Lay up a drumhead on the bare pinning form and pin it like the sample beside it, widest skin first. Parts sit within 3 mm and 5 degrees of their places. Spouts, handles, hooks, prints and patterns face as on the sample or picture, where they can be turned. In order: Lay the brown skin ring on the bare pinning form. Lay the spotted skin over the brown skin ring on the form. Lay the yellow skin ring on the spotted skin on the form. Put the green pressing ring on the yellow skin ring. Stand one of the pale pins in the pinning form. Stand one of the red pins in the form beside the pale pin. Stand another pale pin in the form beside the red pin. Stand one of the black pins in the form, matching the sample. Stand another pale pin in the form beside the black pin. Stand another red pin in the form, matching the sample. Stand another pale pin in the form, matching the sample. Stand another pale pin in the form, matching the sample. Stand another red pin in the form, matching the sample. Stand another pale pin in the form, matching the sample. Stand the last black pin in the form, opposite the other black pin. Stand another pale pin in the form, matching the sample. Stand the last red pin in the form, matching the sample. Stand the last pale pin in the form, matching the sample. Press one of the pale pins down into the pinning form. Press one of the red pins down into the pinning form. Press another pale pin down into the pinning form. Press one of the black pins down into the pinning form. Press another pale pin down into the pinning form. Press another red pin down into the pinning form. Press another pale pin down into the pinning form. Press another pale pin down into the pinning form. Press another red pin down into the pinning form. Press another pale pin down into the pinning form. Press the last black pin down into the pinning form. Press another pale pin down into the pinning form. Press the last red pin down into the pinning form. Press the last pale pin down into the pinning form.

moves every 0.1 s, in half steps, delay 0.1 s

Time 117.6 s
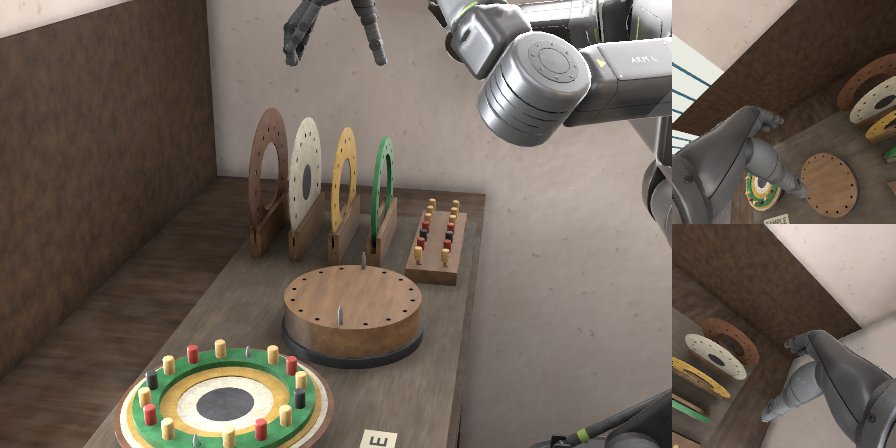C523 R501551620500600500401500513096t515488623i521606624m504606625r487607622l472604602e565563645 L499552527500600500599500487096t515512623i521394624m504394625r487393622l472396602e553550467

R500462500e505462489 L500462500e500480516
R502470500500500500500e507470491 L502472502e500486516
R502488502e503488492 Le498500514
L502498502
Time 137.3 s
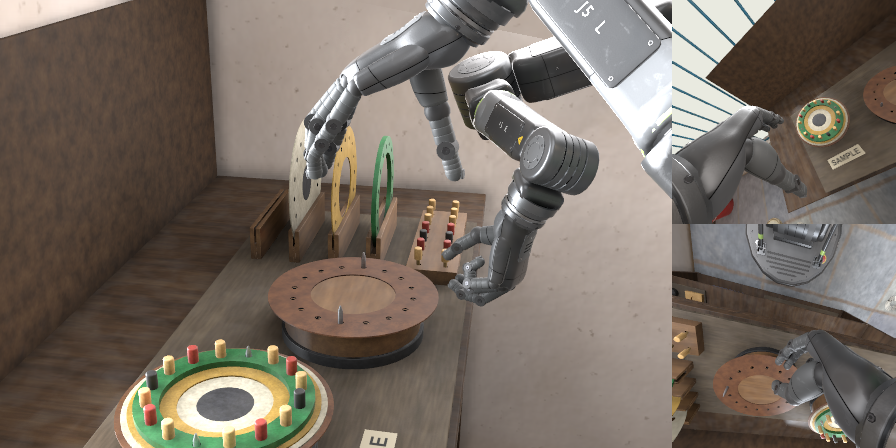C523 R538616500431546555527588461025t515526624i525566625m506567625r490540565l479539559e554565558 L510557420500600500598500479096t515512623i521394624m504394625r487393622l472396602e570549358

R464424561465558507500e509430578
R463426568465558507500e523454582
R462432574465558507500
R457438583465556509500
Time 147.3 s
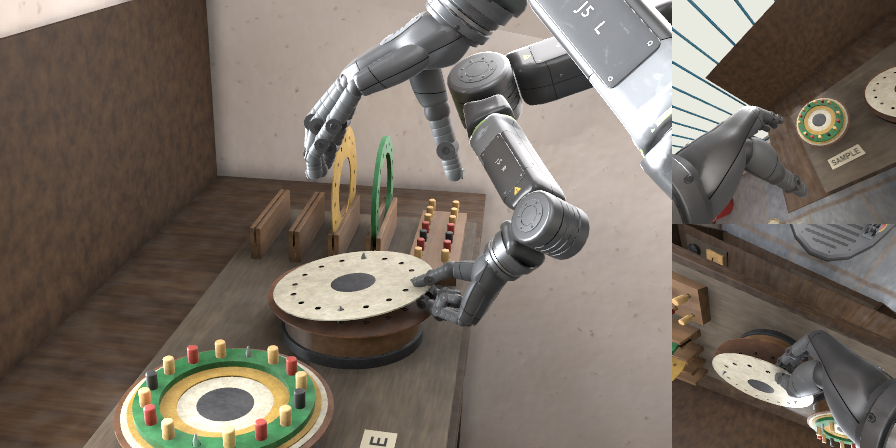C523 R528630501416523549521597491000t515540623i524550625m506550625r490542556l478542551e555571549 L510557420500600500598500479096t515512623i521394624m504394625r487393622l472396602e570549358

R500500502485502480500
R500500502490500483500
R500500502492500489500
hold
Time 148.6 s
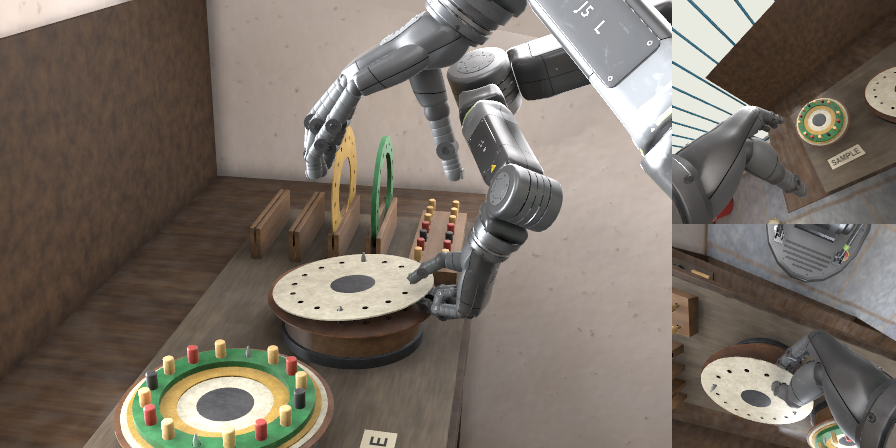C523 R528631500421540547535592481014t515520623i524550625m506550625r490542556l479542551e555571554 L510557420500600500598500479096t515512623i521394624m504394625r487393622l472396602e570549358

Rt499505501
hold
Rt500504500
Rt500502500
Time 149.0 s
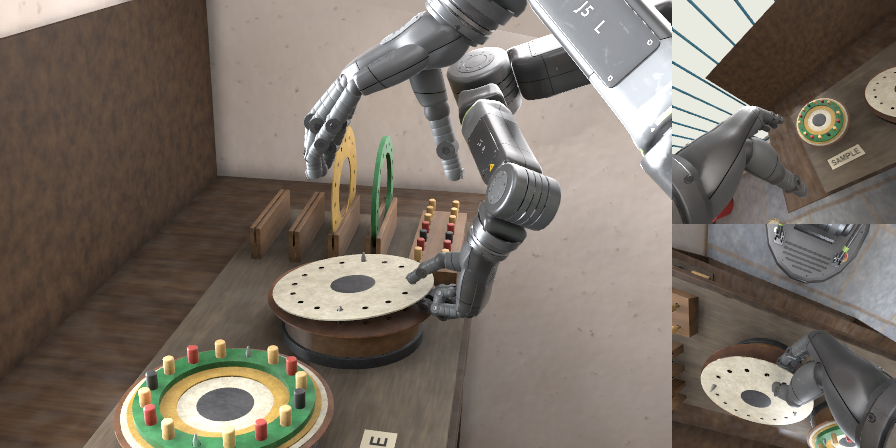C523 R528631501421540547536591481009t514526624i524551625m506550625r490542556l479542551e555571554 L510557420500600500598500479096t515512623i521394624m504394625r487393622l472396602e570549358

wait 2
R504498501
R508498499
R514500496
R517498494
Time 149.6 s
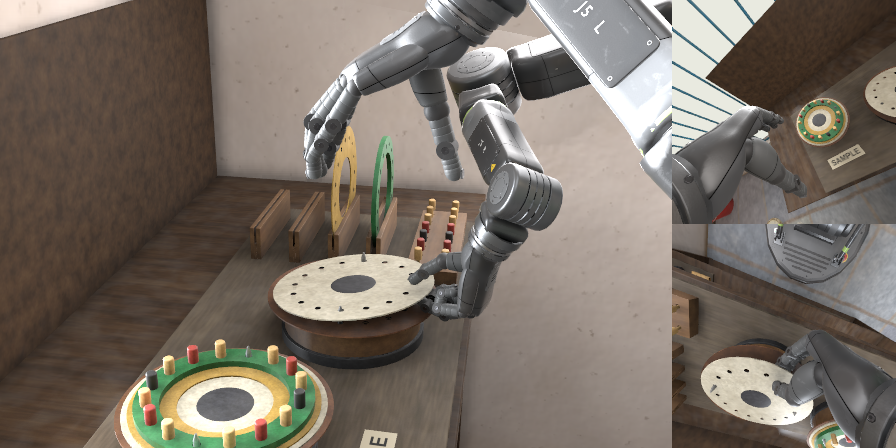C523 R530631500422540547536591481009t514526624i524551625m506550625r490542556l479542551e555571553 L510557420500600500598500479096t515512623i521394624m504394625r487393622l472396602e570549358

R523496493
R527496490
R531492488
R533486487
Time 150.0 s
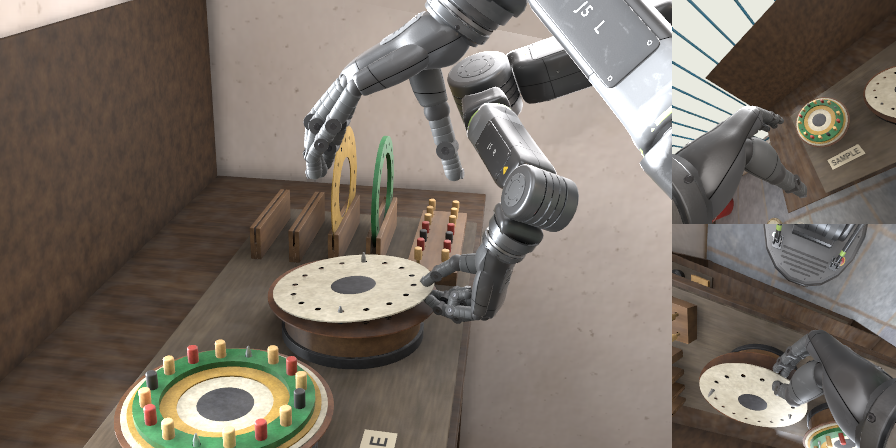C523 R535630498421540547536592481010t514526624i524551625m506551625r490542556l479542551e556572551 L510557420500600500598500479096t515512623i521394624m504394625r487393622l472396602e570549358

R529484490t500499500
R521488493t500498500
R512492496
Rt500498501
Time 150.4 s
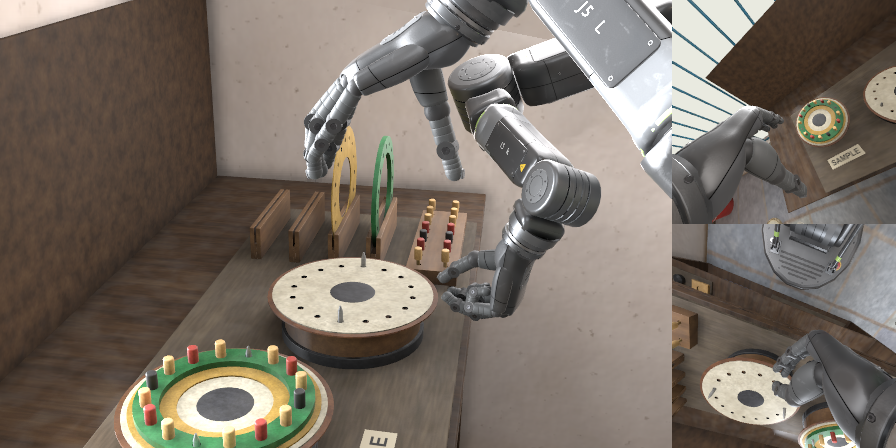C523 R539628496421540547536592481011t514525624i524551625m506551625r490542556l479542551e555573549 L510557420500600500598500479096t515512623i521394624m504394625r487393622l472396602e570549358

hold
Rt500499500
hold
R501490504498504502500t501507500i500512500m500513500r500498510l501497508
R499474506492512503500t501503500i501516500m500517500l500497508
R493450511484524504500i500515500l500498507
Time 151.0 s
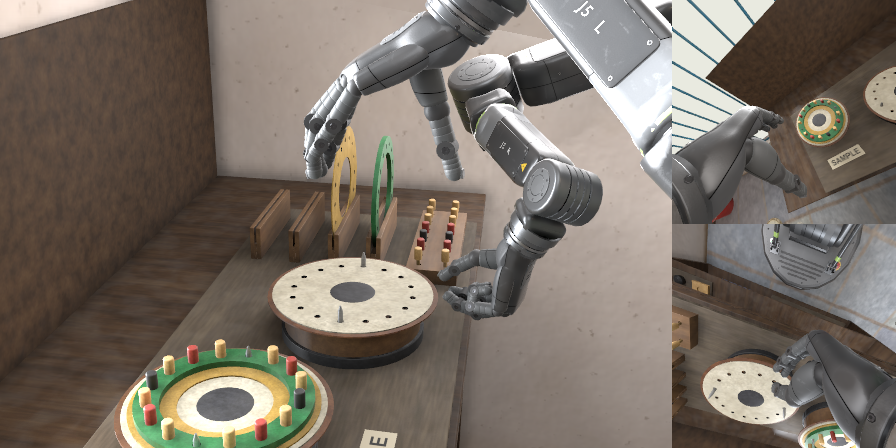C523 R539627496422540548534592479015t514526624i524556626m507556625r490541561l479540554e555572550 L510557420500600500598500479096t515512623i521394624m504394625r487393622l472396602e570549358

R489426520475538506500t501499500r500500502e488450530
R484416532469548506500r500500501l500500501e484422543
R480422545467552507500e496430559
R477432556465556507500e508440572
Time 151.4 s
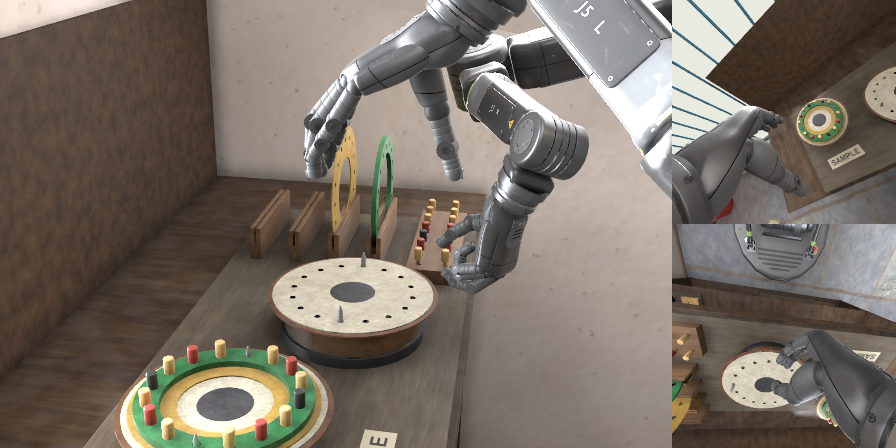C523 R537613501436548560522586455026t515526624i524567626m506568625r490540566l479539559e554560559 L510557420500600500598500479096t515512623i521394624m504394625r487393622l472396602e570549358

R476438562465556507500e519454580
R475444568465556509500e532476584
R472444577465556509500e543486589
R469448585465556507500
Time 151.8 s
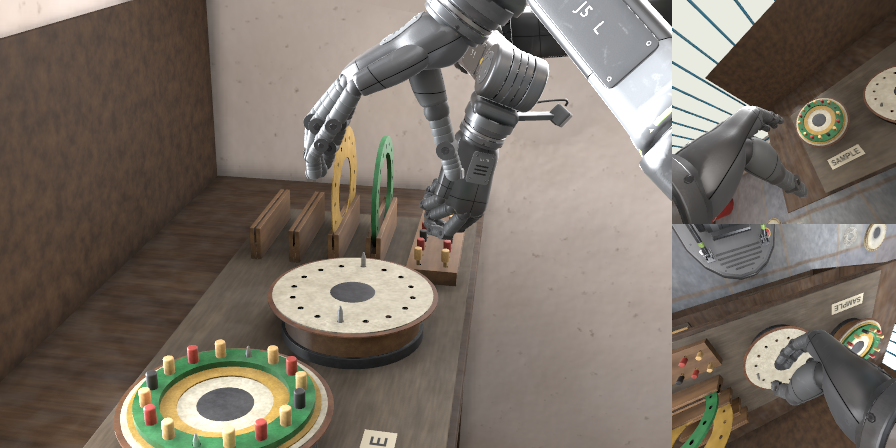C523 R532601515459562567494571430026t515526624i524567626m506568625r490540566l479539559e560554577 L510557420500600500598500479096t515512623i521394624m504394625r487393622l472396602e570549358

R468448593465556507500
R467450599465556509500
R466450602465556509500
R466456604465556509500
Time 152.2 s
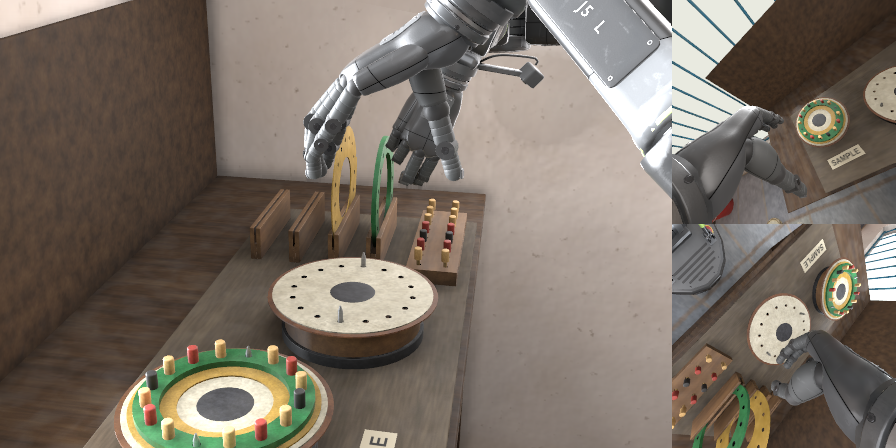C523 R526591534482577561460551424026t515526624i524567626m506568625r490540566l479539559e573552596 L510557420500600500598500479096t515512623i521394624m504394625r487393622l472396602e570549358

R466464606465554509500
R465478610465554507500
R465490612465556507500
R463500614465556507500
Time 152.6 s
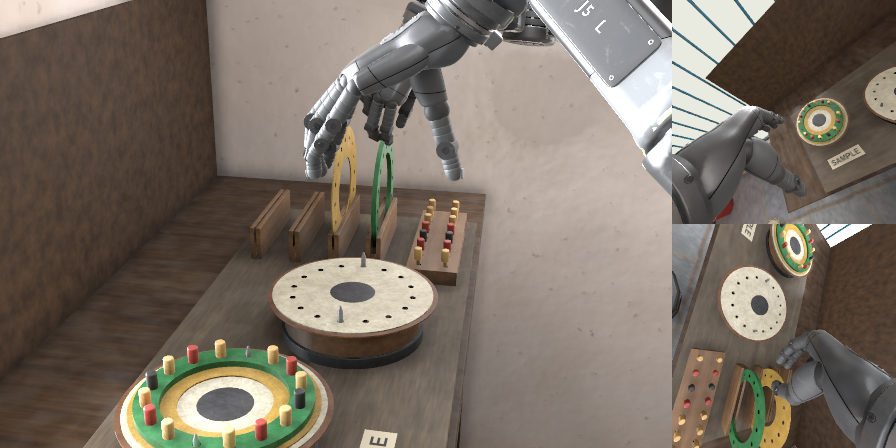C523 R519585555499591542429529436026t515526624i524567626m506568625r490540566l479539559e588553607 L510557420500600500598500479096t515512623i521394624m504394625r487393622l472396602e570549358

R464504616465554509500
R465506614465556509500
R470508601467554509500
R472512587467554509500
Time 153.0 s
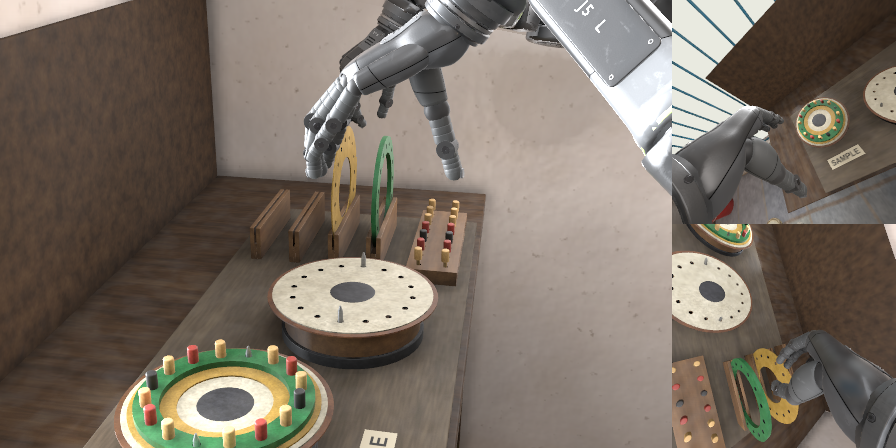C523 R511587577506599516407511464026t515526624i524567626m506568625r490540566l479539559e599554613 L510557421500600500598500479096t515512623i521394624m504394625r487393622l472396602e570549358

R476518572465556509500
R480520559465556509500
R483520551467552507500
R486518542473542506500
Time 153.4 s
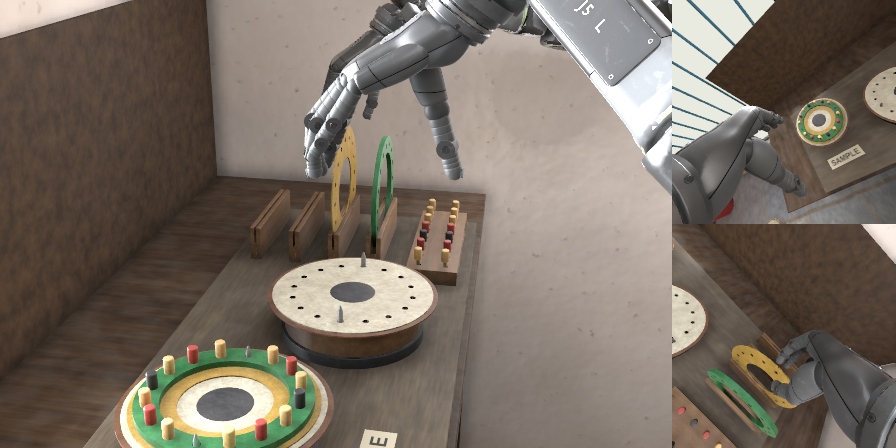C523 R506591591501599489400502502026t515526624i524567626m506568625r490540566l479539559e605557614 L510557421500600500598500479096t515512623i521394624m504394625r487393622l472396602e570549358

R490512530482530504500
R494506515490518503500
R499500504496508503500
hold
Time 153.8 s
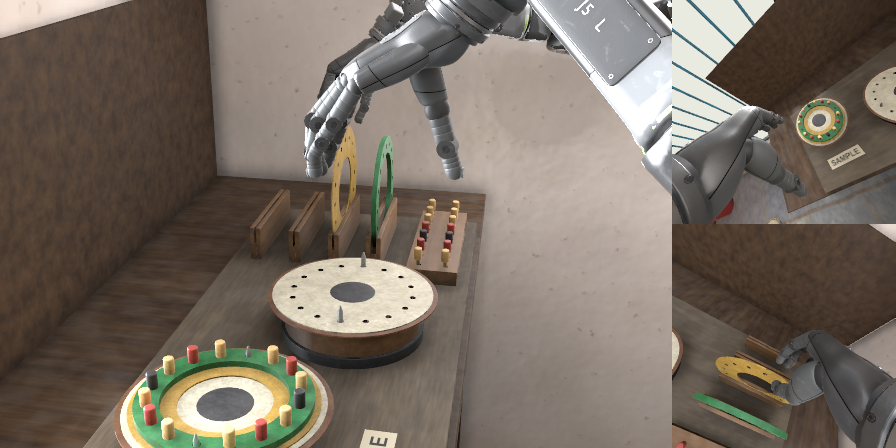C523 R503593596496597477402500521026t515526624i524567626m506568625r490540566l479539559e606558614 L510557421500600500598500479096t515512623i521394624m504394625r487393622l472396602e570549358

hold
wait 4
R502498498
hold
hold
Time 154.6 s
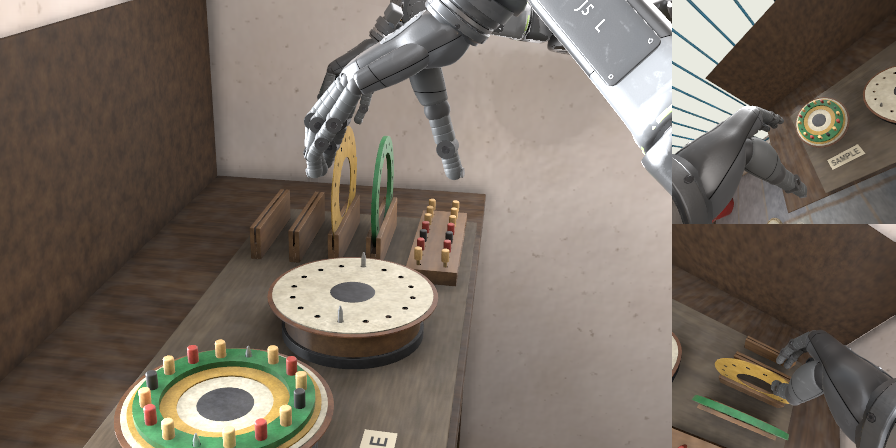C523 R503593596495597477402500521026t515526624i524567626m506568625r490540566l479539559e606558615 L510557421500600500598500479096t515512623i521394624m504394625r487393622l472396602e570549358

hold
R502512502t500505500i500494500m500496500
R503524504
R502532502t500505500i500494500m500496500
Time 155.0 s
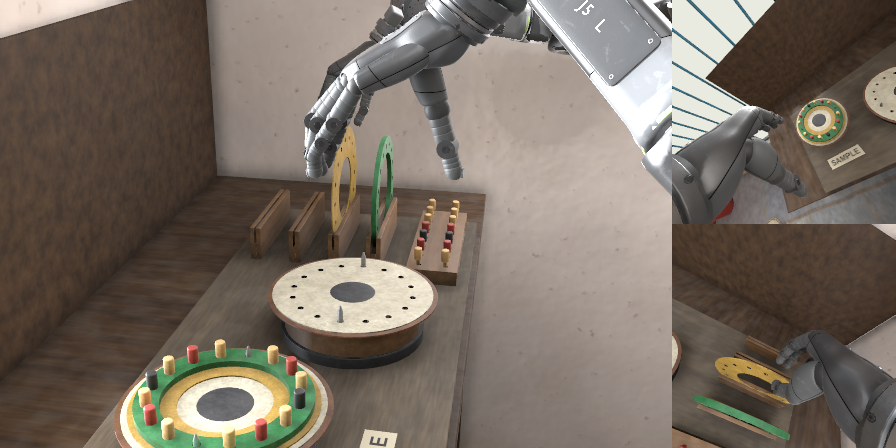C523 R503596596495597477402500521020t515529624i524563626m506565625r490540566l479539559e607559614 L510557421500600500598500479096t515512623i521394624m504394625r487393622l472396602e570549358

R502530498t500504500i500494500m500496500
R501524496t500504500i500494500m500496500
R499512496t500504500i500494500m500496500
Rt500504500i500494499m500495500
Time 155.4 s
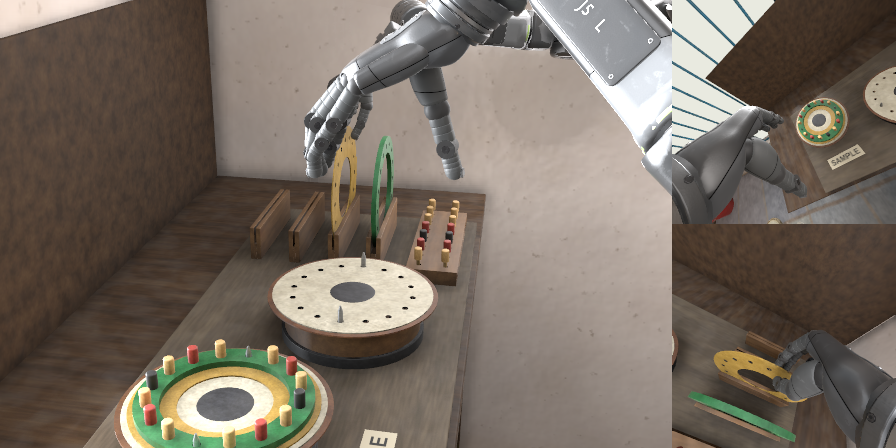C523 R503601596495597477402500521009t515534624i524557626m506560625r490540566l479539559e607560614 L510557421500600500598500479096t515512623i521394624m504394625r487393622l472396602e570549358

Rt500504500i500494500m500495500
R502498500t500504500m500495500
Rt500505500m500495500
Rt500501500m500495500
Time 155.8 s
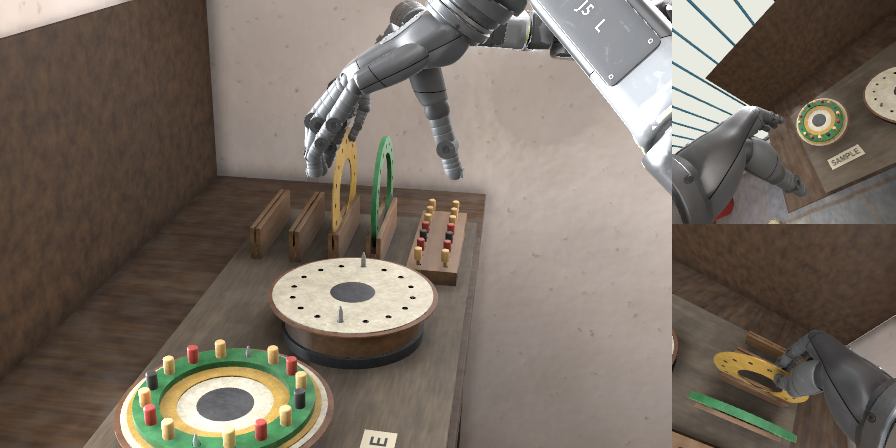C523 R503601596495597477402500521001t515538625i524552626m506555625r490540566l479539559e607561614 L510557421500600500598500479096t515512623i521394624m504394625r487393622l472396602e570549358

Rt500506498i499494498m500498499
R500490500t502519492i496488495m499493496r500500497l500500498
R500476500t504532484i495483492m499488492l501500497
R499454496t505535481i494481490m498486491r500500497
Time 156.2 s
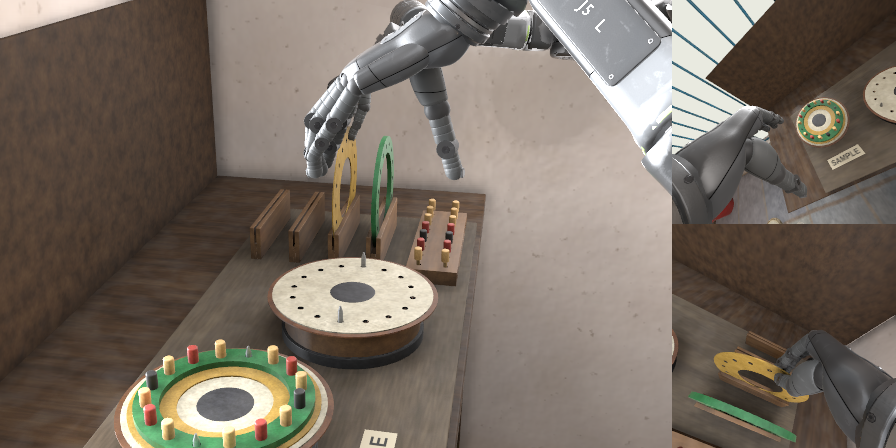C523 R503599596495597477402500521000t515540624i523551626m507552624r490540564l479539558e607560614 L510557421500600500598500479096t515512623i521394624m504394625r487393622l472396602e570549358

R501436490t505534482i495480490m498487492r500500497l501501497
R496426472r500500497
R491426447r500500497l500500498e469478494
R482440416502498498500i494481491r500500497l500500498
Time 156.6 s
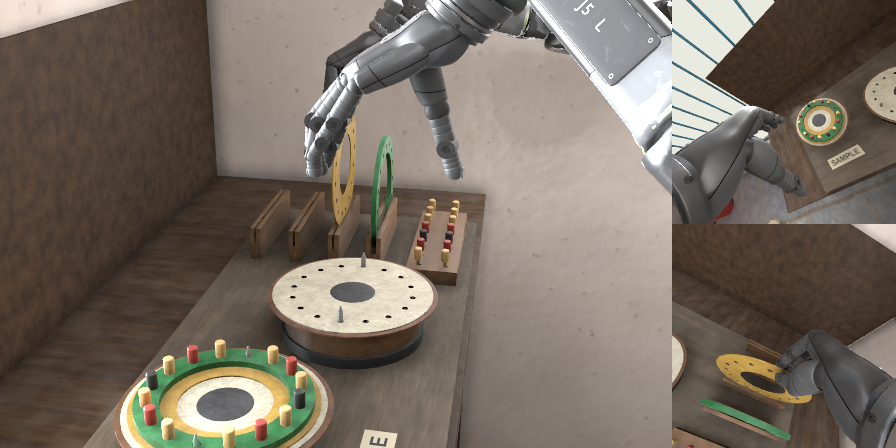C523 R502586590495597477402500521000t515540624i524550625m504551624r490540561l479540555e603556614 L510557421500600500598500479096t515512623i521394624m504394625r487393622l472396602e570549358

R477458392506494497500
R475474376512484496500r500501497l500501498
R476482372520476495500
R476484370527468494500
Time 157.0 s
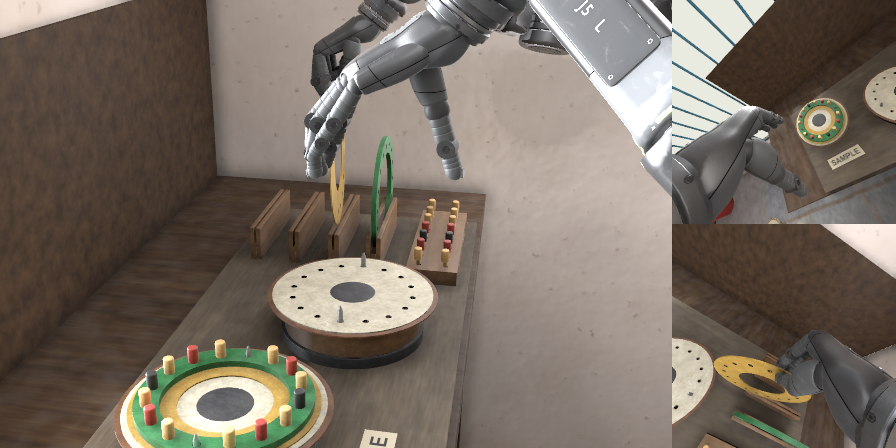C523 R497580566500599485401501511000t515540624i524550626m504551624r490541558l479540552e588556607 L510557421500600500598500479096t515512623i521394624m504394625r487393622l472396602e570549358

R478482368533462493500i494481491m501487493r499501499l500501499e404476434
R482480371537460493500e407466426
R487482377537458493500e417464423
R494488384537458493500r500501499l500501499
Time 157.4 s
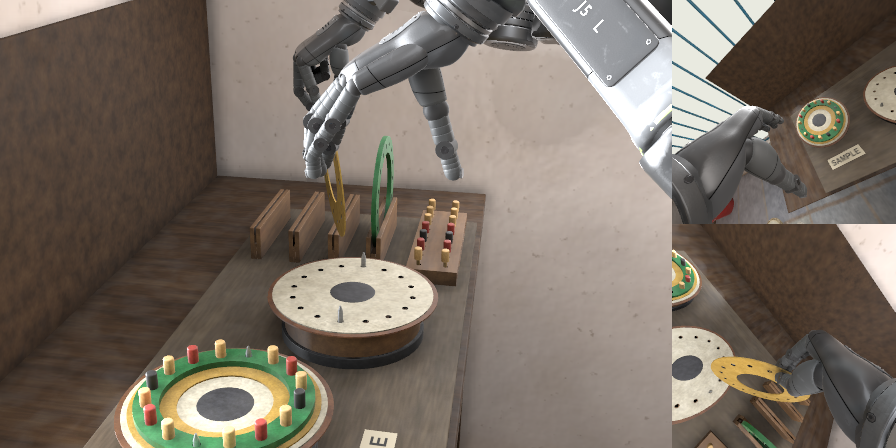C523 R493576540505599511402507484000t515540624i523550626m506552624r490541557l478541552e569550592 L510557420500600500598500479096t515512623i521394624m504394625r487393622l472396602e570549358

R497496391537458493500
R502502395537456493500
R505508402537456493500
R512514412537456493500
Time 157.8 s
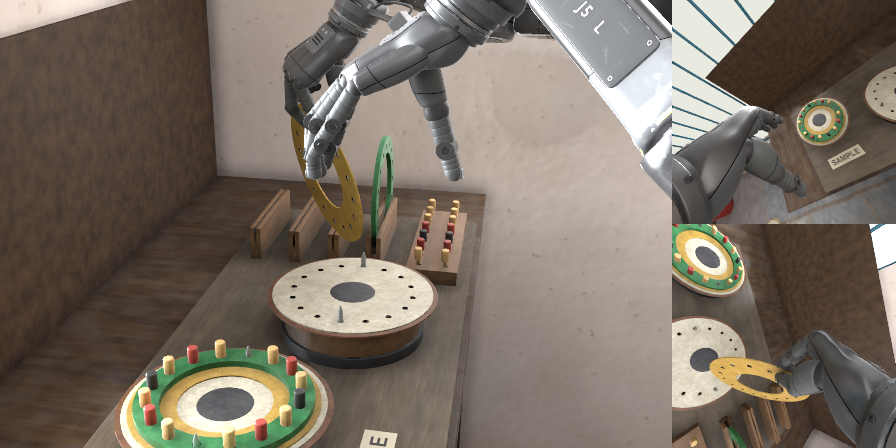C523 R493577519503592540412521458000t515540624i523550626m506552624r490542556l478542551e557545573 L510557420500600500598500479096t515512623i521394624m504394625r487393622l472396602e570549358

R517516421537458493500
R525520430537458493500
R530522437537458493500
R535526445537458491500
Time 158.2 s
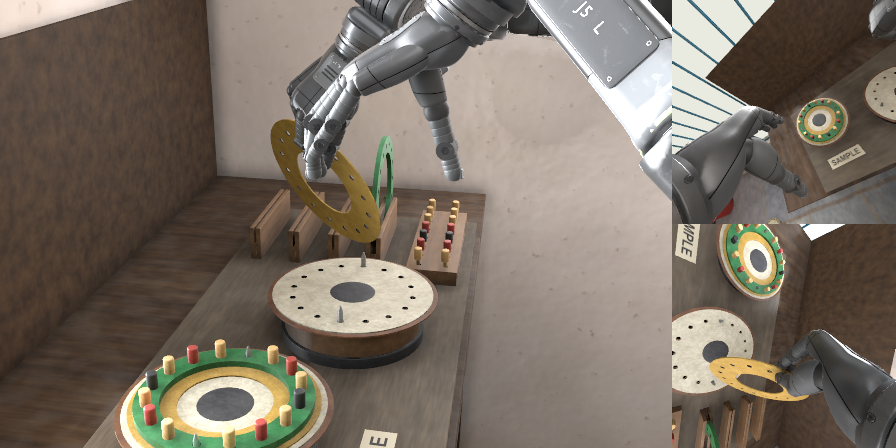C523 R497581504491578562429539442000t515540624i523550626m506552624r490542556l478542551e551542559 L510557420500600500598500479096t515512623i521394624m504394625r487393622l472396602e570549358

R538532450537458491500
R541538460537458491500e491494453
R544544468537456491500
R545546476537456493500
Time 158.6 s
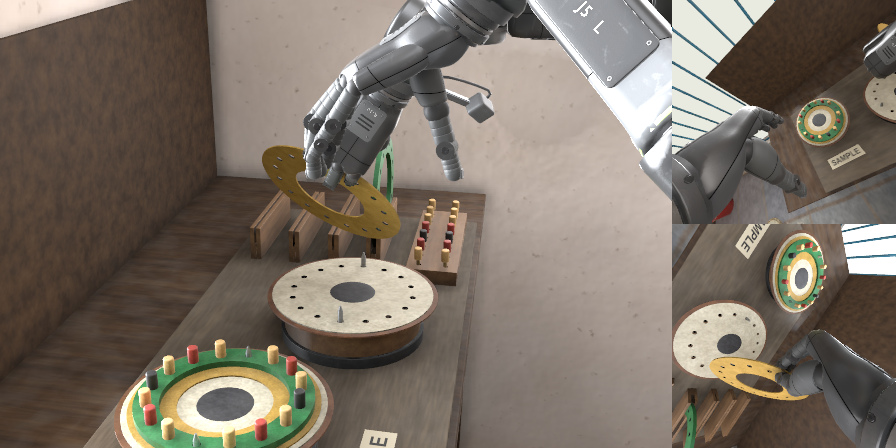C523 R504588496474559576451560437000t515540624i523550626m506552624r490542556l478542551e549541549 L510557420500600500598500479096t515512623i521394624m504394625r487393622l472396602e570549358

R548550481539458493500
R547550489539458493500e498528472
R548550497537458491500e500550482
R547552506537458491500e505572493
